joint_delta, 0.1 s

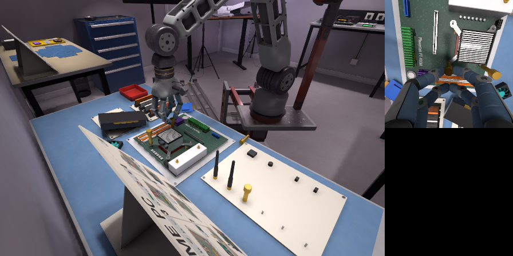R joints 59 22 100 0 57 -21, 594 -460 78, 1 -1 -100, 78 -62 1, 11, tips 18 -14 146, 18 14 146, -18 6 143, -18 -5 143. Torso joints 260. Base. Camera 1159 -365 439, -81 -1 -59, -1 100 -1

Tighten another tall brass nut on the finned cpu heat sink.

R500490514497499776489t500512495i500482492m500492496r500510495 B500500500
